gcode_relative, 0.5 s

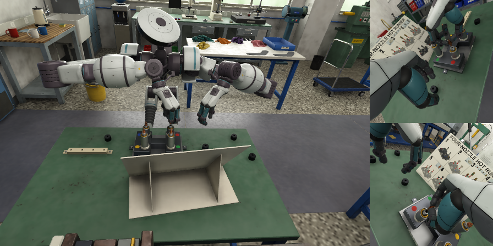R 608 55 137, 0 0 -100, 87 50 0, 0, tips 24 43 133, 27 70 136, 9 55 85. L 589 236 144, 0 0 -100, -77 64 0, 44, tips 21 -25 153, 34 -90 155, 9 -90 154. Base. Camera 1422 32 717, -81 9 -58, 7 100 6

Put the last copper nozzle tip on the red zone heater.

T1 G91 G1 X1.0 Y1.1 Z-11.0
T2 G91 G1 X-3.2 Y40.2 Z-18.4 A0.1 B0.0 C9.3 S38.4
T2 M100 (thumb) -0.1 -2.7 0.0
T2 M100 (index) 0.0 2.4 0.0
T2 M100 (middle) -0.1 2.4 0.1
